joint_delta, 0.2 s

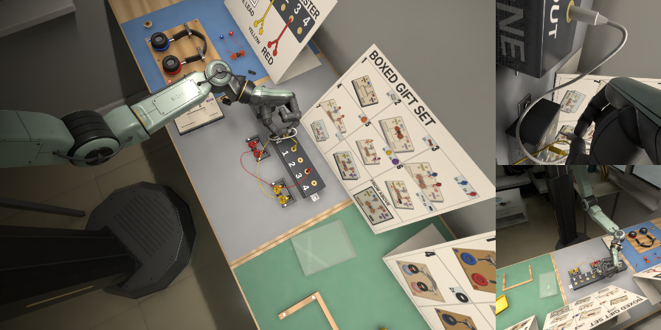R joints 10 26 59 -71 -58 8, 680 -329 862, -27 -88 -39, 96 -30 0, 0, tips 23 43 129, 25 64 131, 8 53 79, -14 50 70. Torso joints 667. Camera 367 -433 1532, 22 19 -96, 67 -75 0

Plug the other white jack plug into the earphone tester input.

R500502487494505513500t500504499i501497498m500500500r500500500
